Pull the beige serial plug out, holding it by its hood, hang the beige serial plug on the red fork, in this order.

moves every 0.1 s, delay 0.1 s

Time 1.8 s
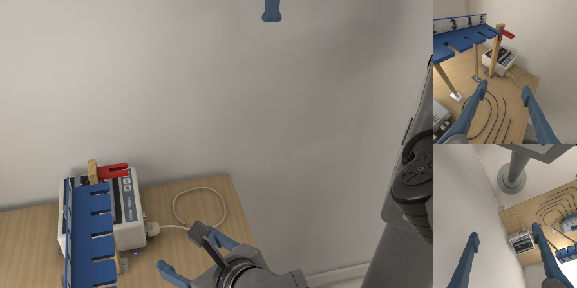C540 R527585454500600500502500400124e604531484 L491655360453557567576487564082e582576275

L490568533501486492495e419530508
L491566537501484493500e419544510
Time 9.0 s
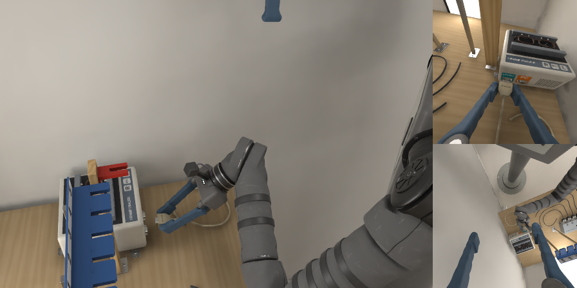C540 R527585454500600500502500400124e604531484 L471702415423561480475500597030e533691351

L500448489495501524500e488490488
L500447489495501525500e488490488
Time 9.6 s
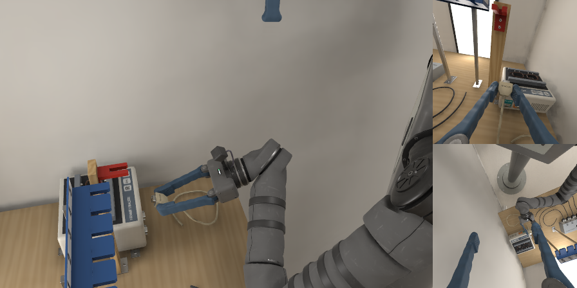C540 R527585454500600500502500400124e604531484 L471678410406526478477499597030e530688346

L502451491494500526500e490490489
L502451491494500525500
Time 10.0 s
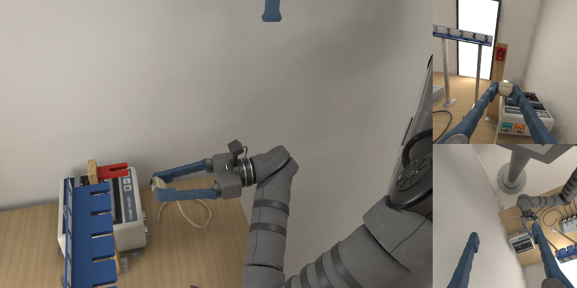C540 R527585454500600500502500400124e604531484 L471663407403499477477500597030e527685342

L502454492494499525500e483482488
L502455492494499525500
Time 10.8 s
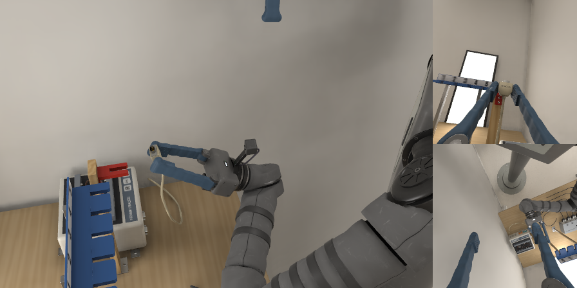C540 R527585454500600500502500400124e604531484 L472637403416450478474500597030e517672335

L486488494
L487494495
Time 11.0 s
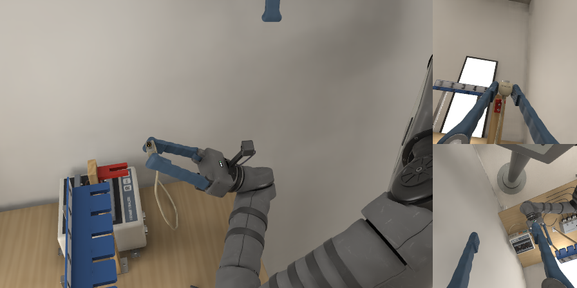C540 R527585454500600500502500400124e604531484 L471634402420444479474500597030e515669333

L489497497
hold
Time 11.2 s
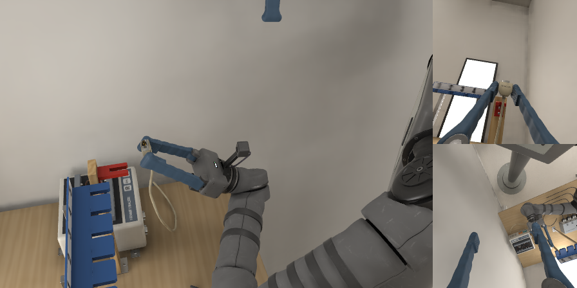C540 R527585454500600500502500400124e604531484 L469633401421443479474500596030e514667332

hold
hold
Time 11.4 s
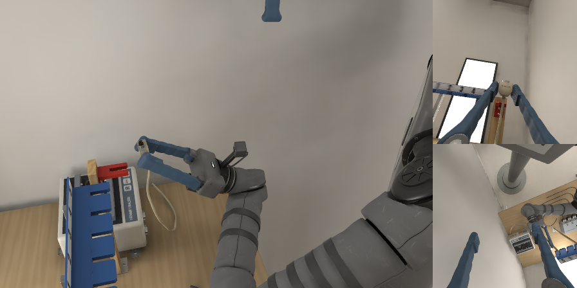C540 R527585454500600500502500400124e604531484 L468633401421443479474500596030e514667331

hold
hold
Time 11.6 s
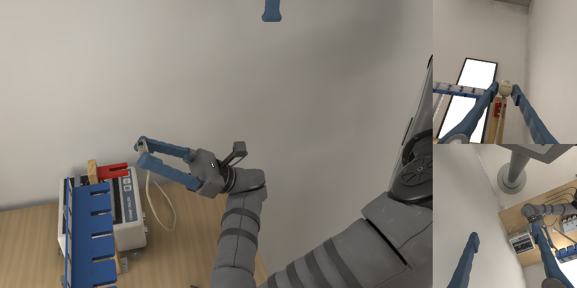C540 R527585454500600500502500400124e604531484 L467633400421443479474500596030e513666331

L496501498
L491502497501501500500
L484504495501502501500
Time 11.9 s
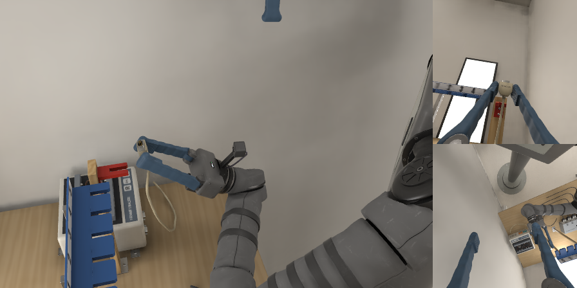C540 R527585454500600500502500400124e604531484 L467633400421443479474500596030e513666331

L479505494502502501500
L477505493
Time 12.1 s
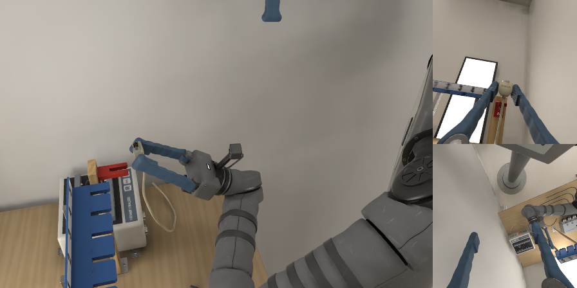C540 R527585454500600500502500400124e604531484 L465634400421442479475499597030e513666330

L477504494501501500500
L479503494e496490495
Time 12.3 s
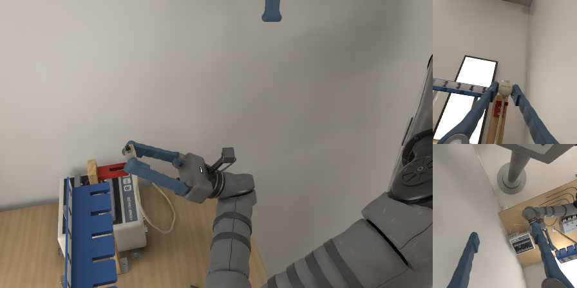C540 R527585454500600500502500400124e604531484 L461635398421442479475498597030e513665329

L481503495
L485505496
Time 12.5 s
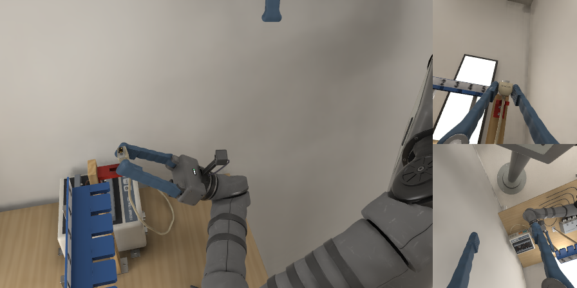C540 R527585454500600500502500400124e604531484 L458635397421442479476498597030e513664328

L488506497
L493506498
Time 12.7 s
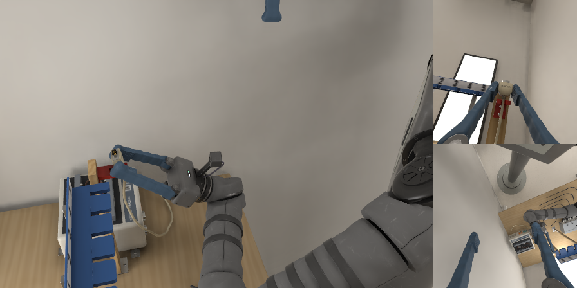C540 R527585454500600500502500400124e604531484 L455636397421442479476498597030e512662328

L496505499
hold
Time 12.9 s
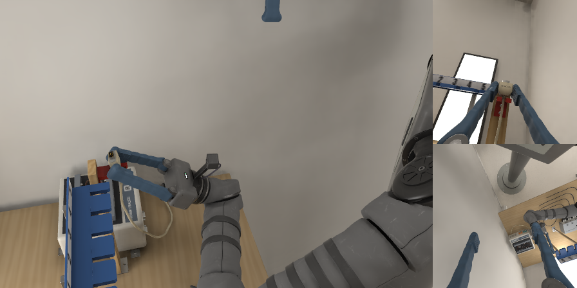C540 R527585454500600500502500400124e604531484 L454637396421442479476498597030e512662328

hold
hold
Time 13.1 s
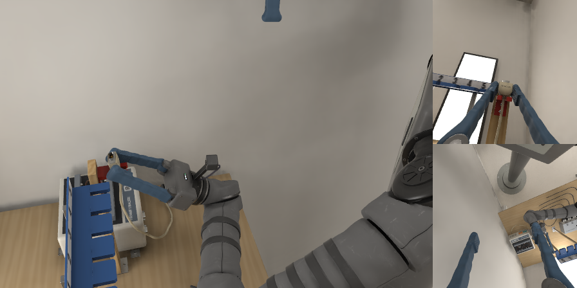C540 R527585454500600500502500400124e604531484 L454637396421442479476498597030e512662328

hold
L500500500500500500513
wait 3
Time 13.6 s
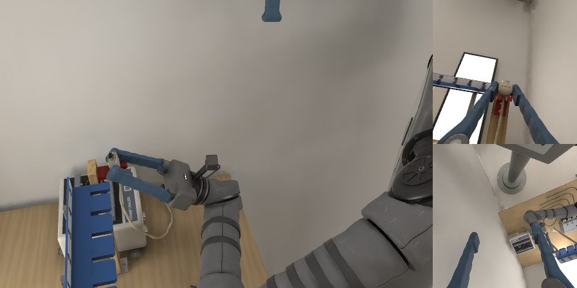C540 R527585454500600500502500400124e604531484 L454637396421442479476498597030e512662328

hold
hold
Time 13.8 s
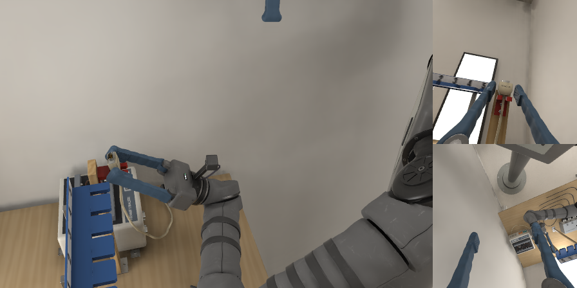C540 R527585454500600500502500400124e604531484 L454637396421442479476498597043e512662328

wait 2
L503502501
L507503502
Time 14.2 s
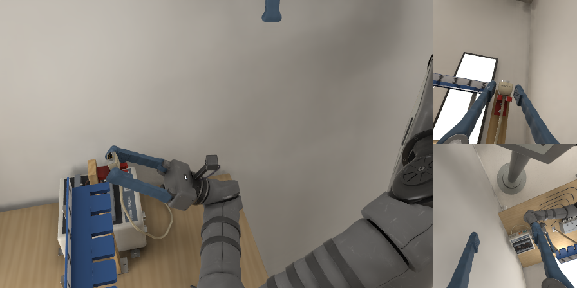C540 R527585454500600500502500400124e604531484 L454637396421442479476498597043e512662328

L514506504
L521509505500500500515
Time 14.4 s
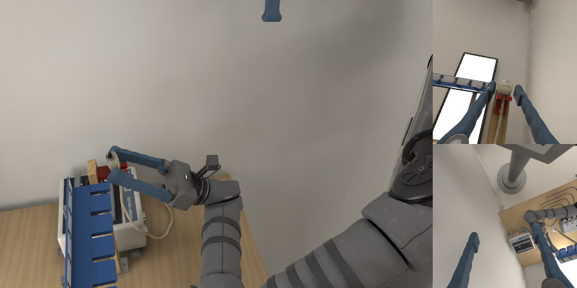C540 R527585454500600500502500400124e604531484 L455637396421442479476498597043e512663328

L531513507
L539516509500500500538
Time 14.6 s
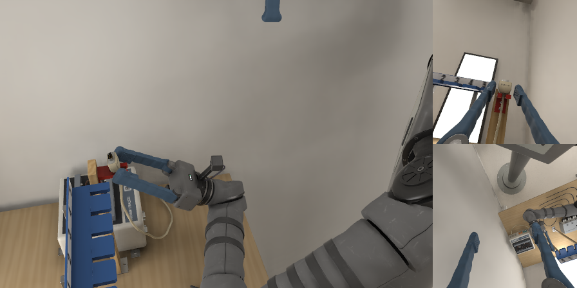C540 R527585454500600500502500400124e604531484 L457639397421442479476498597043e513664328

L547520511
L549520511500500500540
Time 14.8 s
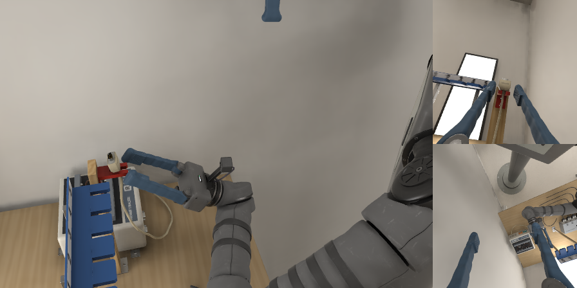C540 R527585454500600500502500400124e604531484 L463641399421443479476498597043e515668329

L543518510500500501533
L533513507
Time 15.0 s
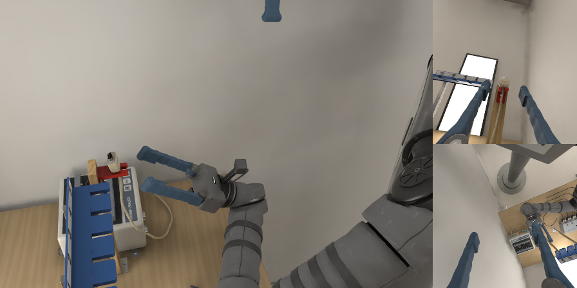C540 R527585454500600500502500400124e604531484 L470644401421443480476499597083e518672331

L520508505
L510504502
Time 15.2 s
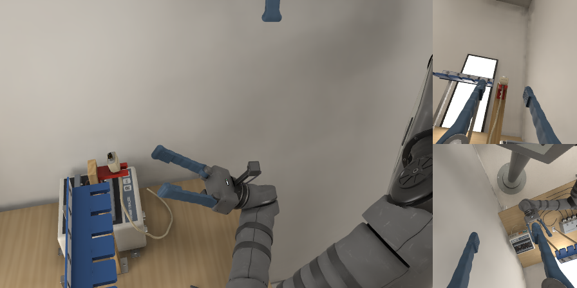C540 R527585454500600500502500400124e604531484 L476647402421442480476499597090e520675333

hold
hold
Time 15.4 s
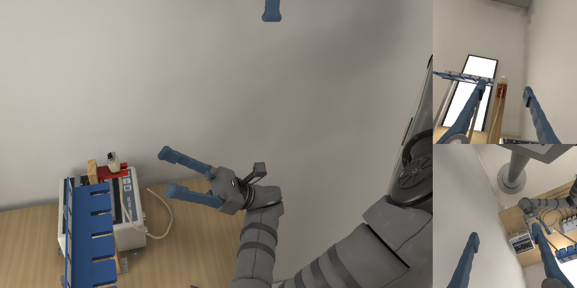C540 R527585454500600500502500400124e604531484 L478647403421442480476498597090e521677333

hold
hold
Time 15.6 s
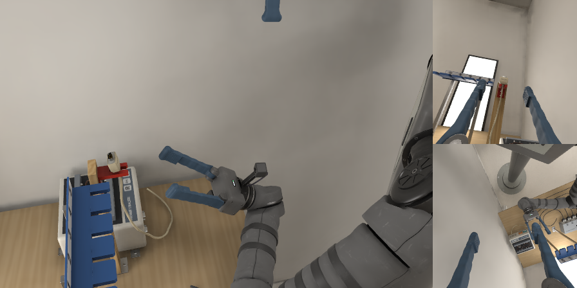C540 R527585454500600500502500400124e604531484 L479648403421442480476498597090e521677334

hold
hold
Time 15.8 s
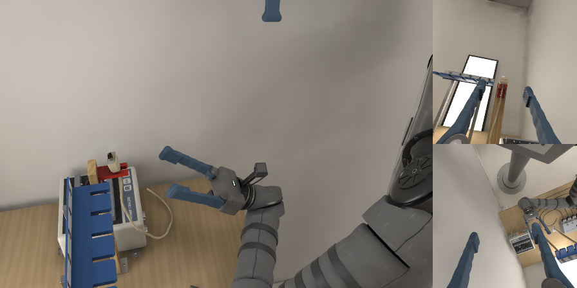C540 R527585454500600500502500400124e604531484 L479648403421442480476498597090e521677334

hold
hold
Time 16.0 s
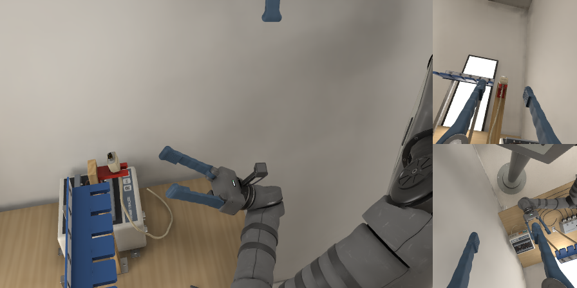C540 R527585454500600500502500400124e604531484 L479648403421442480476498597090e521677334

hold
hold
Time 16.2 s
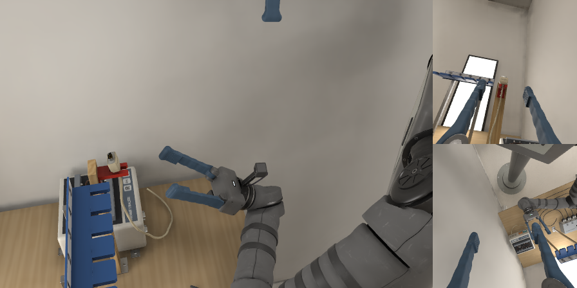C540 R527585454500600500502500400124e604531484 L479648403421442480476498597090e521677334

done
